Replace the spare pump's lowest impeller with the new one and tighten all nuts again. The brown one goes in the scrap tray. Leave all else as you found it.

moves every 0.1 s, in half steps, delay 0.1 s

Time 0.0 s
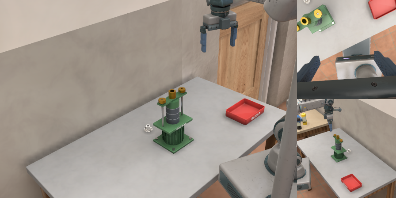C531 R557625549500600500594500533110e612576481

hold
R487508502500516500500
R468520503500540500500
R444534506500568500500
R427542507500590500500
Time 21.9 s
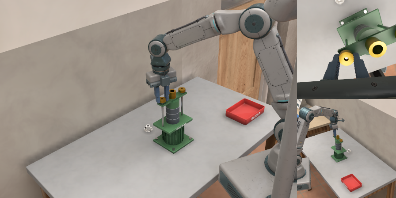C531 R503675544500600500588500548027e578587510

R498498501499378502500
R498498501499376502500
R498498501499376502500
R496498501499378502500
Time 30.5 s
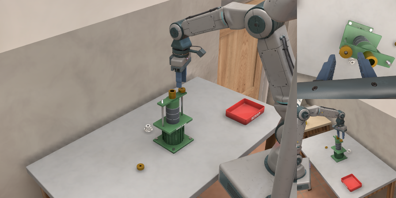C531 R524668563500600500457500410044e582583502

R502520501
R502530501
R502530501
R500524500
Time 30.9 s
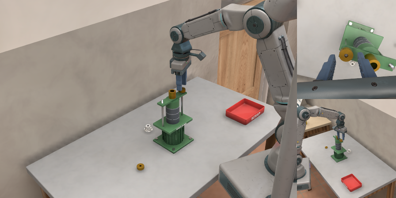C531 R524673564500600500457500410044e581584503

R501518498
R501512498500500500460
R500506500500500500460
R498502499500500500473
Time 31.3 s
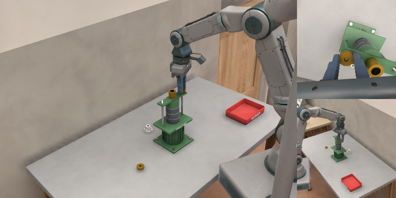C531 R525676564500600500457500410027e580584504

hold
R498502499500474500500
R498502499500430500500
R498502499500394500500
R500502500499380502500
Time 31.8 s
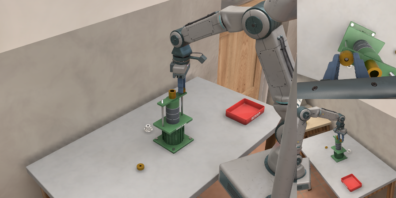C531 R525676564500600500477500403027e580584504

R500502500499378502500
R500502500499378502500
R498502499500378500500
R498502499499378502500
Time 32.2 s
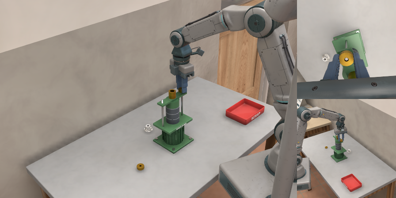C531 R525676563500600500557500418027e582584506

R498502499499378502500
R498502499499378502500
R498502499499378502500
R498502499499378502500
